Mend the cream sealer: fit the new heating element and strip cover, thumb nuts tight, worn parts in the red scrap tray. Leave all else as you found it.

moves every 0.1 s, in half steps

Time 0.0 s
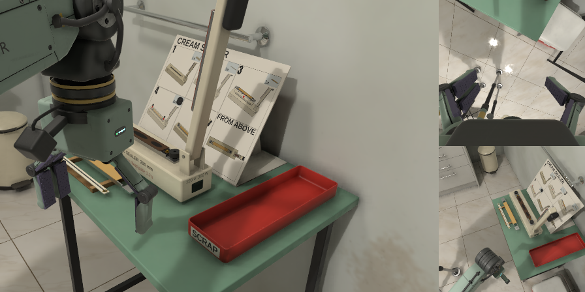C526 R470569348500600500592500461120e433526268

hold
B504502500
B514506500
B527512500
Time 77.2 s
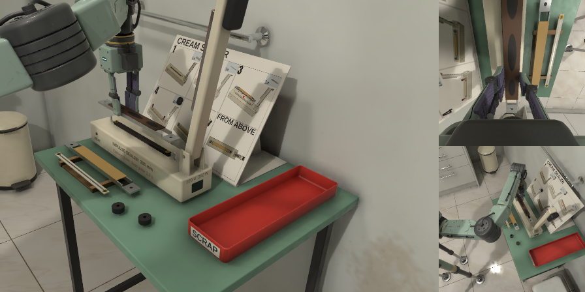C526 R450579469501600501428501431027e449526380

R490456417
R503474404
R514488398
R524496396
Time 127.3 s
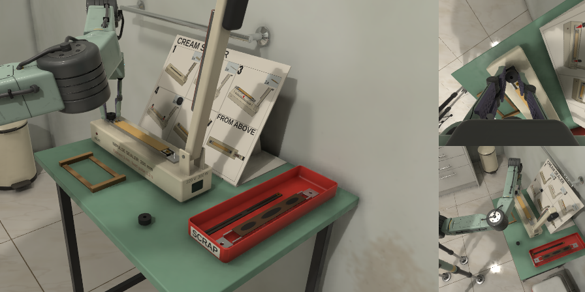C526 R436591491500600500599500511023e448542402

R500500500500610500500e497486500
R500500500500610500500
R500500500501610501500e497482497
R500500500501608501500
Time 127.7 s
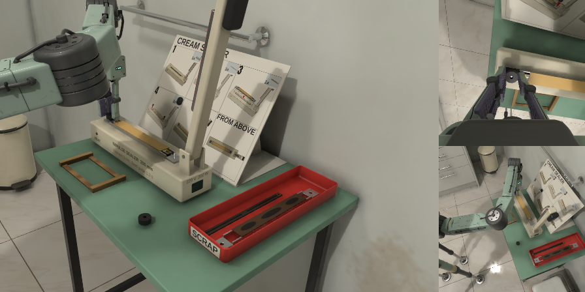C526 R436591491500600500575500434023e447539402

R500500500501610501500e497484497
R500500500501610501500
R500500500500610500500e497486497
R500500500500608500500e496480496
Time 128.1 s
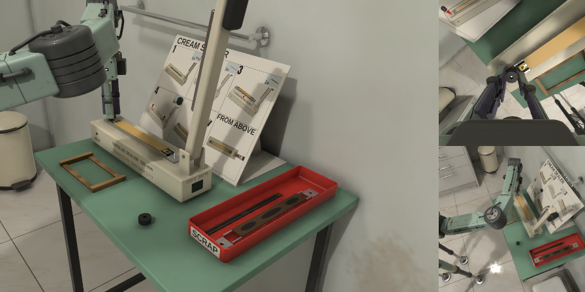C526 R436591491500600500503500400023e447536401

R500500500500610500500
R500500500500610500500e494480497
R500500500500612500500
R501500501500600500512e493480499
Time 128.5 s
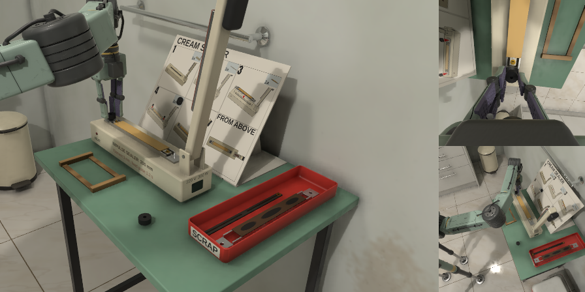C526 R436591491500600500435500424023e446531401

R501500501500564500500
hold
hold
R499500499500500500500
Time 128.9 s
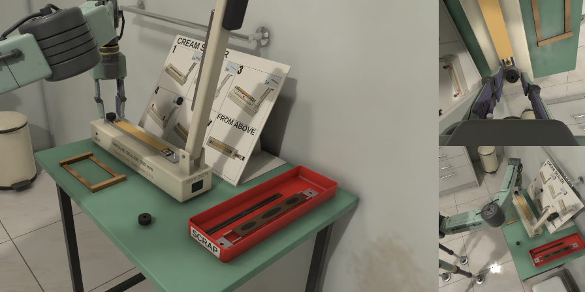C526 R436591491500600500411500454035e445530401

hold
hold
hold
R500500500500460500500
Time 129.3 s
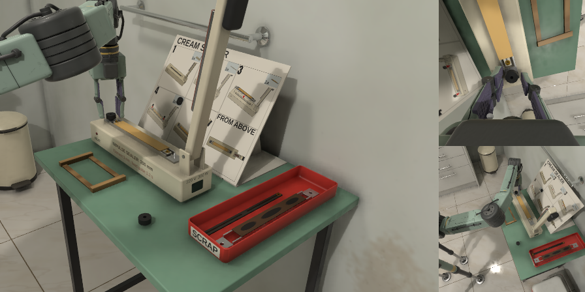C526 R436591491500600500411500454035e445529401

R500500500500422500500e506514500
R501500501500404500500
R501500499500400500500e506518500
R501500499500396500500
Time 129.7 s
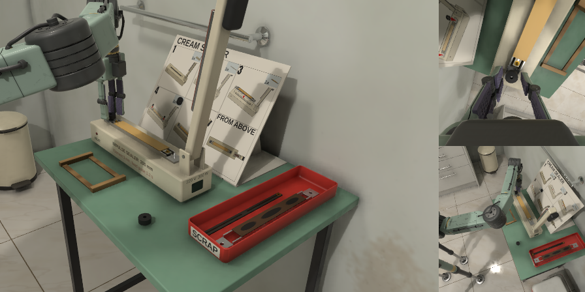C526 R436591491500600500469500405035e446533401

R500500500500400500500e504516501
R500500500500398500500
R501500501501398499500e503514503
R500502500500398500500
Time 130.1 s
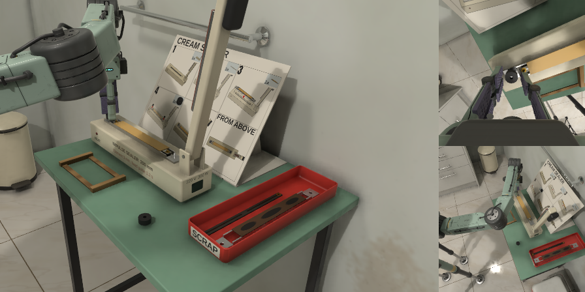C526 R436591491500600500544500410035e447537401

R500500500500398500500e503512500
R500500500500396500500
R500500500500398500500e502512504
R500500503500400500500
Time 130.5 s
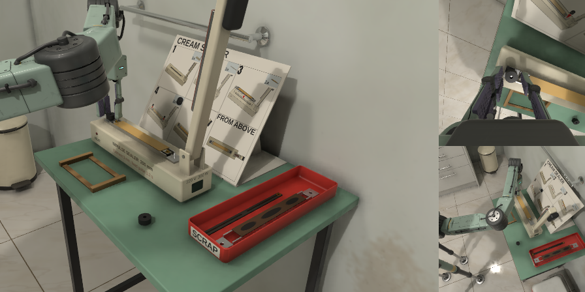C526 R436591491499600500594501467035e448540402

R501500501501398499500e501508501
R500500500501396499500
R500500500500398500500
R499500501499400499500e500510503
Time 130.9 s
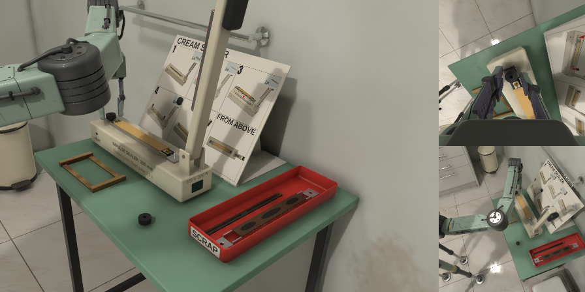C526 R436591491499600500590500543035e448543402

R500502500500398500500
R500500500500398500500e500506503
R500500500500398500500
R499498501501396499500e500504503
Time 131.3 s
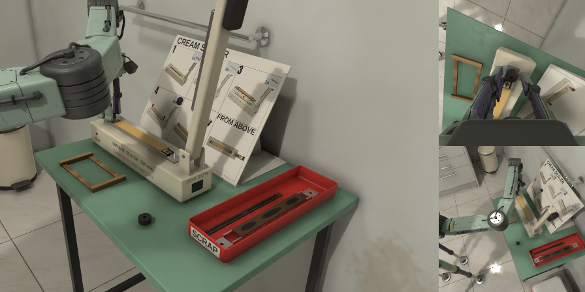C526 R436591491500600500534500594035e448545403

R499500501501398499500
R500500500500398500500e500508503
R499502499500398500500
R499500499500396500500e501508499
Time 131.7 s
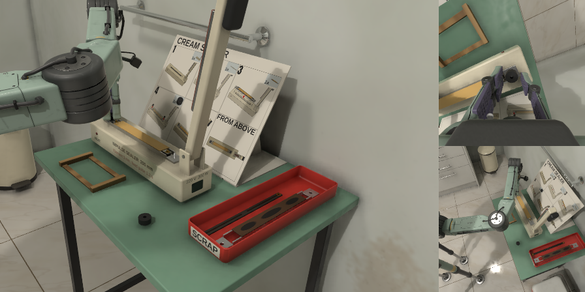C526 R436591491500600500458500591035e448547403

R500500500500396500500
R500500500500398500500e500502500
R500502500500404500478
R500500500500434500500
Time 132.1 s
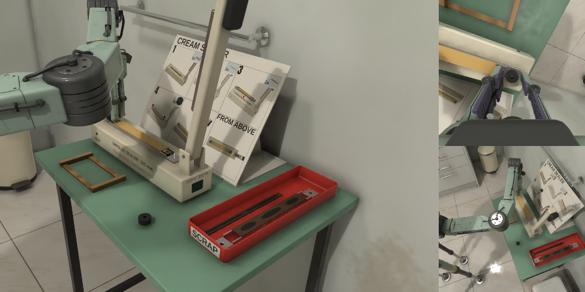C526 R436591491500600500408500540033e449548403

R500500500500478500500
R500500500500536500500e500492497
R501500499500580500500
R501500499500598500500
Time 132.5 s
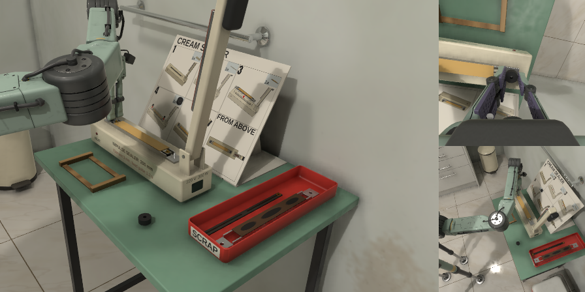C526 R436591491499600500427499568023e449548403

R501500499499604499500e500494497
R501500499499604499500
R501500499500604500500e500490497
R501500499500604500500
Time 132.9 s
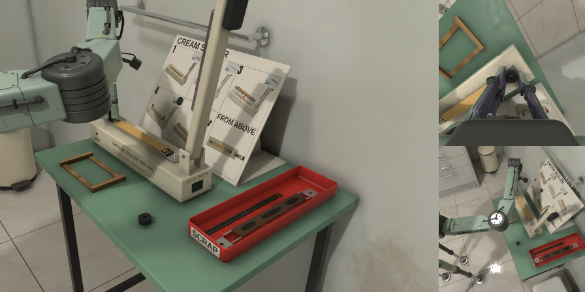C526 R436591491500600501486499599023e449547403

R501500499499606501500e499486499
R501500499499604501500
R501500499500602500500
R501500499499602499500e499490499
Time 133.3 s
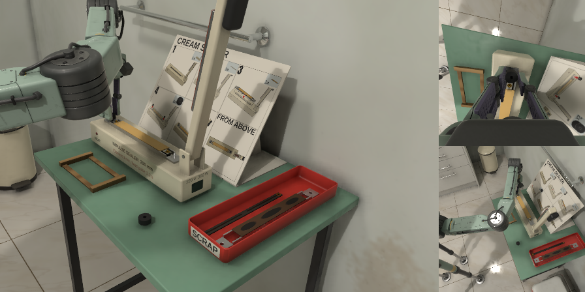C526 R436591491500600501568500574023e448545402

R501500499499604501500
R501500499499604501500e498486496
R500500500499604501500
R500500500499602501500e497486500
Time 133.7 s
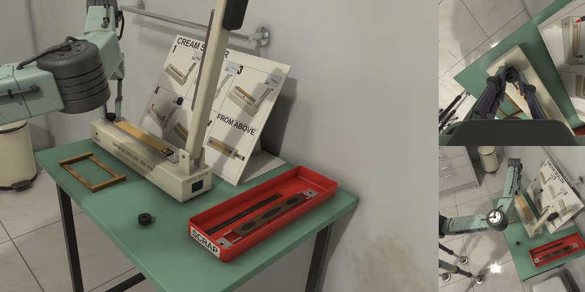C526 R436592491500600500600500504023e448543402

R500500500499604501500
R500500500500602500500e498488496
R500500500500604500500
R500500500500604500500e497484497
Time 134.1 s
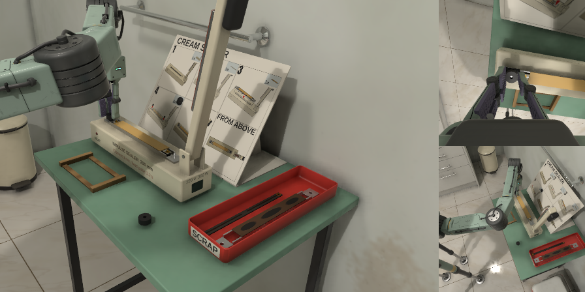C526 R436592491500600500574500433023e448540402

R500500500500604500500
R500500500500604500500e497484497
R500500500500602500500
R500500500500602500500e496484499
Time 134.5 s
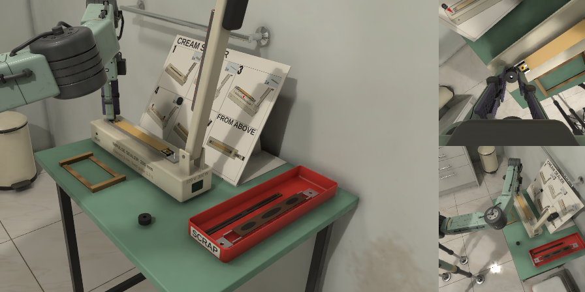C526 R436592491500600500505500400023e447537401

R501500501500602500500
R501500501500604500500e494480497
R501500501500604500500
R501500501500604500500e494480497
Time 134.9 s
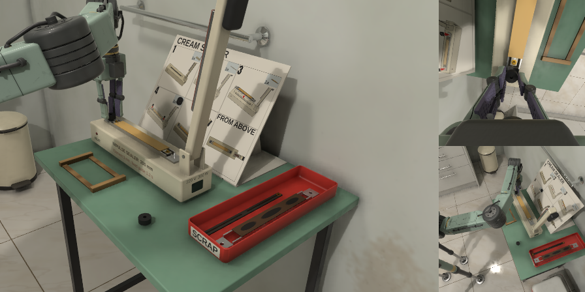C526 R436592491500600500433500425023e446533401

R501500501500596500512
R501500501500560500500
hold
hold
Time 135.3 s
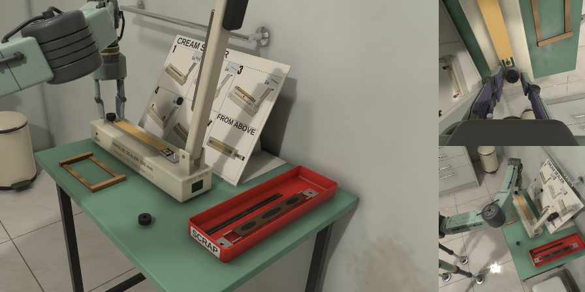C526 R436592491500600500411500454035e445531401

hold
hold
R500500500500458500500e501504499
R500500500500416500500
R501500499500398500500e507520498
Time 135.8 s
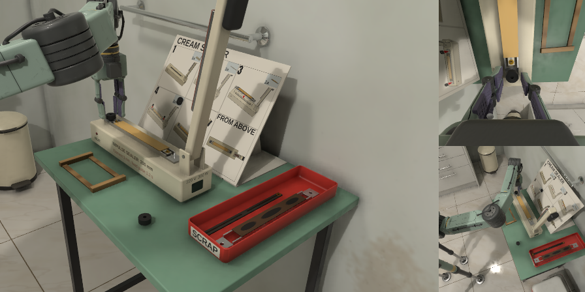C526 R436591491500600500430500428035e446532401

R501500499500394500500
R500500500500392500500e504516501
R500502500500390500500
R500500500500390500500e503514503
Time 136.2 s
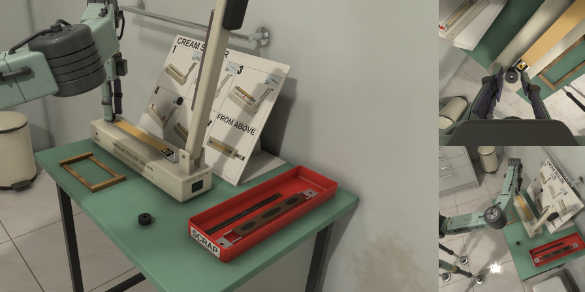C526 R436591491500600500504500400035e447536401

R500500500500390500500
R500500500501392499500e504516498
R500500500500388500500
R500500500500388500500e502512504
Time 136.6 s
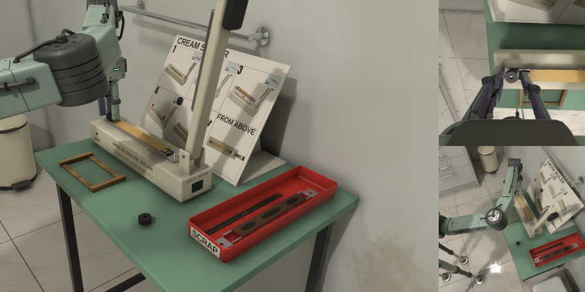C526 R436592491500600500577500436035e448540402

R500500500500390500500
R500500500500390500500e501510501
R500502500500390500500
R500500500501388499500e502512504
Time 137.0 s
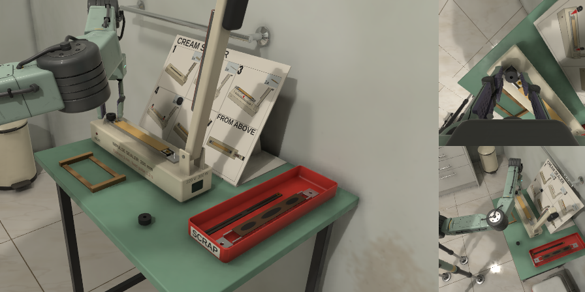C526 R436592491499600500599501515035e448543402

R499500501501390499500
R499500501500392500500e500508503
R500500500499388499500
R500500500500392497500e500506503
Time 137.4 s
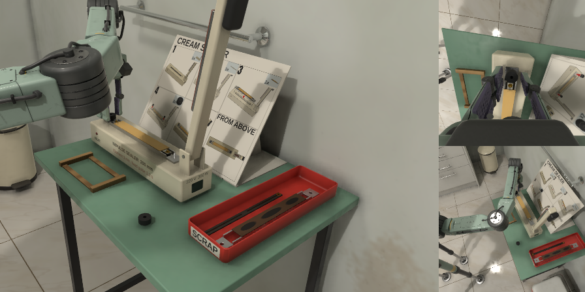C526 R436591491500600500556500583035e448545403

R500500500500390500500
R500500500500390500500e500506503
R500500500500388500500
R500500500500388500500e500502500
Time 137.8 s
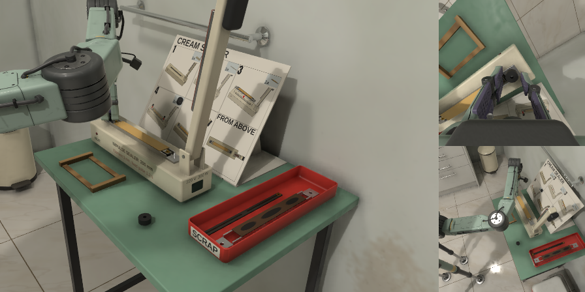C526 R436592491500600500485500599035e448547403

R500500500500392500500
R500500500500388500500
R497500500500396500478e500506503
R500500500500430500500
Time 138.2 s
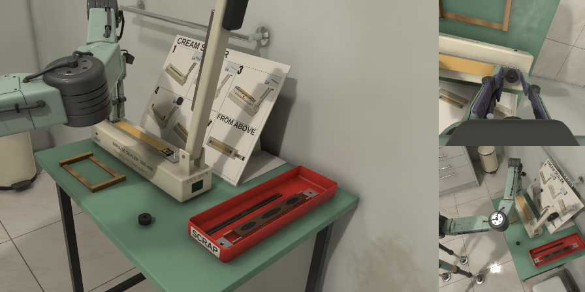C526 R436592491500600500413500548033e449548403

R500500500500478500500
R500502500500536500500
R500502500500582500500e500492497
R500502500500602500500
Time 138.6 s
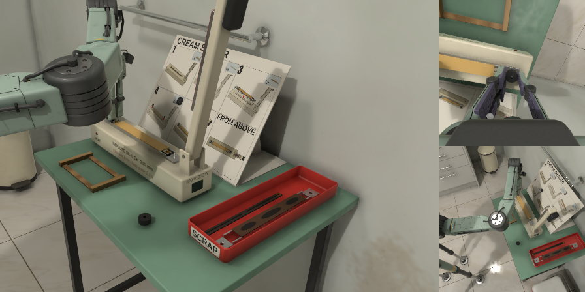C526 R436591491500600500423500564023e448548403

R500502500500604500500
R501502501500604500500e500492497
R501502501500604500500
R501502501500606500500e500490494
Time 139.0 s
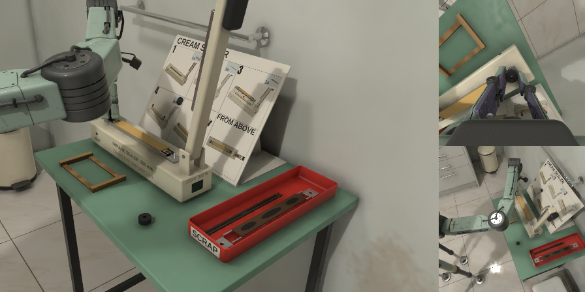C526 R436591491500600500482500598023e448547403

R501502501500606500500
R503502500500604500500e500492497
R503500500500604500500
R500502500500604500500e499488499
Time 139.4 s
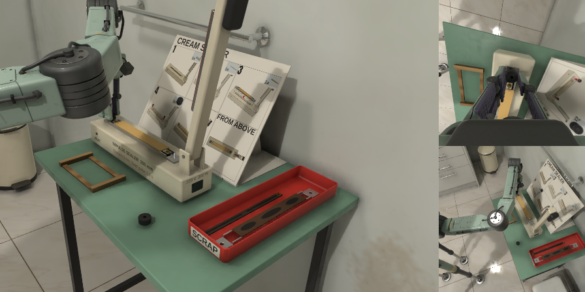C526 R436591491500600500558500582023e448545403

R500502500500606500500
R503500500500604500500e499490499
R503500500500606500500
R501500499500606500500e499488499
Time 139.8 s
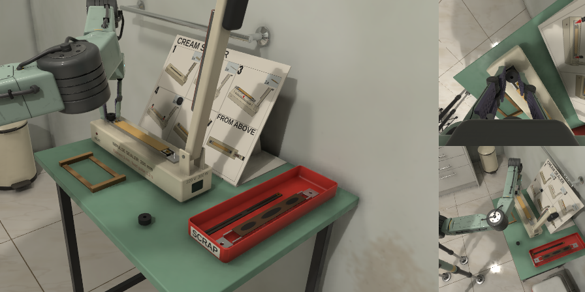C526 R436592491500600500600500505023e448543402

R501500499500602500500
R501500499500604500500e499488499
R501500499500606500500e497482497
R500500500500608500500
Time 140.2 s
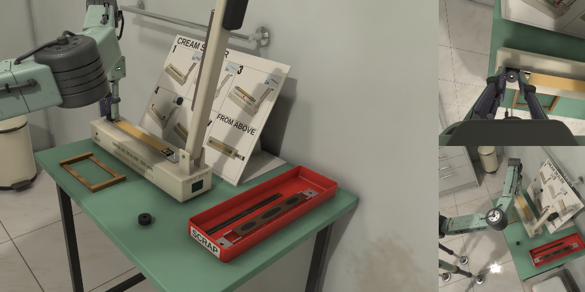C526 R436592491500600500575500434023e448540402

R503500500500608500500e497484497
R503500500500606500500
R503500500500610500500e497482497
R503502500500610500500
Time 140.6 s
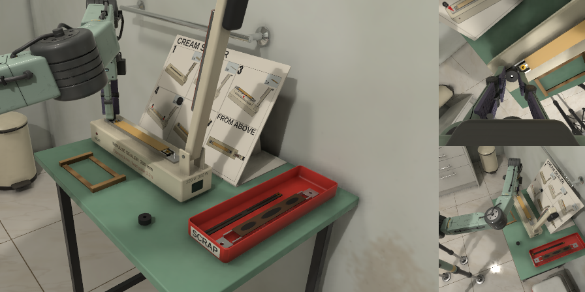C526 R436592491500600500506500400024e447537401

R500502500500610500500e494478497
R501500501500610500500
R503500500500598500500
R501500499500564500500
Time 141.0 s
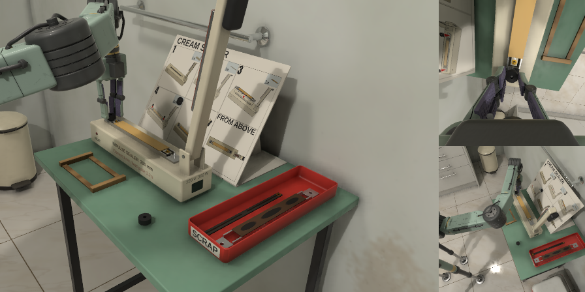C526 R436592491499600500434499425024e446533401

hold
hold
hold
R501500501500530500500e496488499
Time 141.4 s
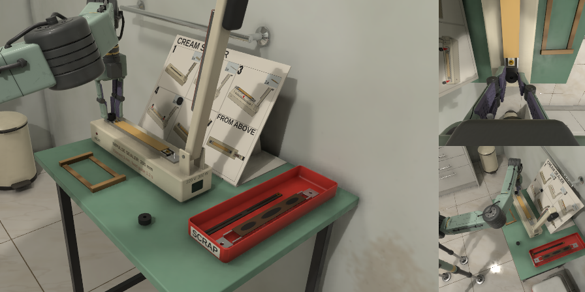C526 R436592491500600500427500432023e446533401

R501500501500554500500
R501500501501542499500
hold
R501500499500504500500
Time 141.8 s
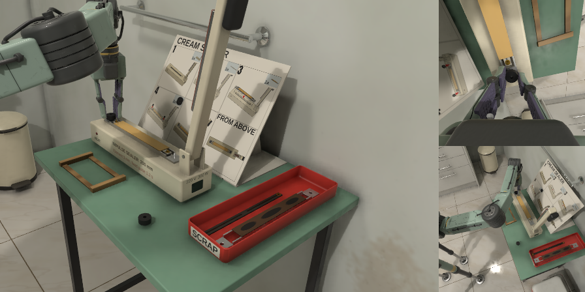C526 R436592491500600500412500453023e445531401

hold
R501500499500502500512
hold
hold
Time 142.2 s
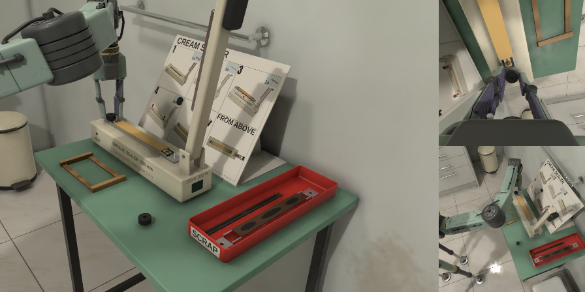C526 R436592491500600501411500454030e446531401

hold
R500498500499498499500
R500486497499492499500
R505476489500484500500
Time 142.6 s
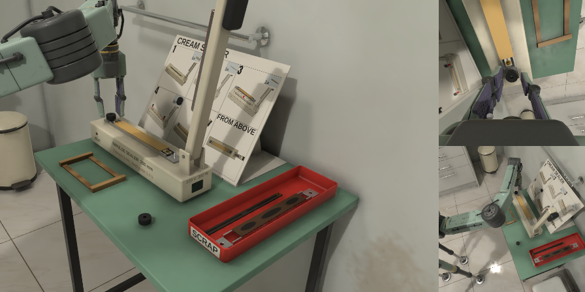C526 R436590490500600500413500450035e445530401

R516476463500464500500
R525486438500442500500e519498439
R536498418500424500500e526506417
R541504407500414500500e525516409
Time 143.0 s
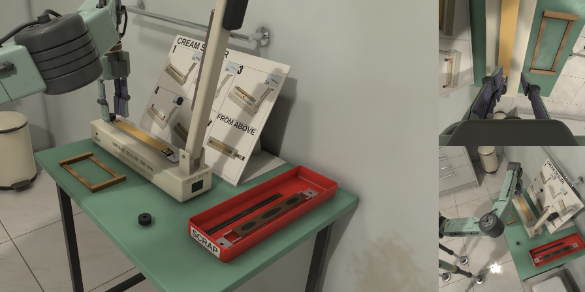C526 R443587476501600501445501416035e449530388

R542510400499408501500e522524403
R541514404499410501500e515528408
R542516402497408500500e511534403
R541516404497414500500e504532408
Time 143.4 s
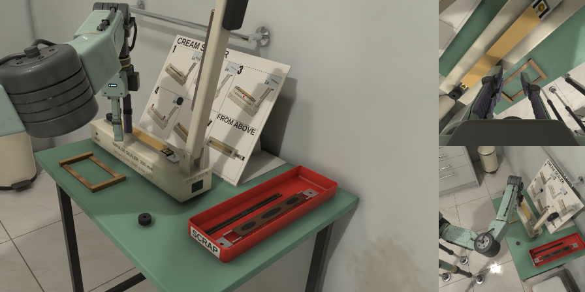C526 R452590454500600501511501401035e453536367

R541518401497438500500e497526407
R541518404499468501500e490522408
R541518404499488501500e483516410
R539520405
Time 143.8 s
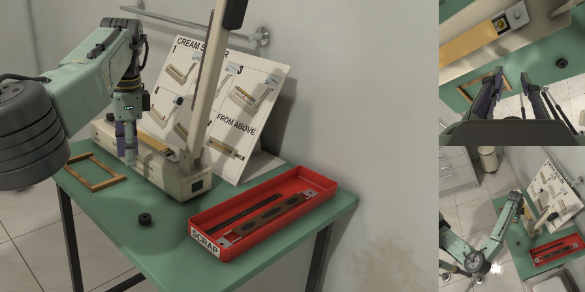C526 R461594433500600501533501406035e451542346

R539520405499500499500
R541522404
R541522407e468516426
R537522414e468512437
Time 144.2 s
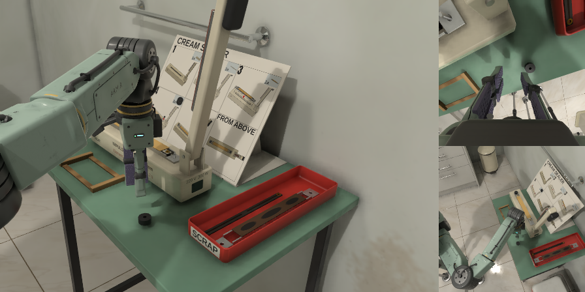C526 R470599412500600501533500406035e444546328

R526520434e474510454
R517518458
R511510480
R504504493
